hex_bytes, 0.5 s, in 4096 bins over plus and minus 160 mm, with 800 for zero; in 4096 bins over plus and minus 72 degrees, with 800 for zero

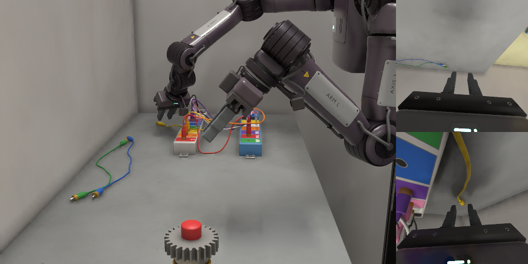R -121 391 1549, -33 74 59, -88 -1 -48, 27. L 20 239 823, -64 77 6, -9 0 -100, 27. Base. Camera 437, 0 28 96, 100 1 0

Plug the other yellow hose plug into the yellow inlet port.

8047FC8158077EB805C0F800800800800800800C19800800800
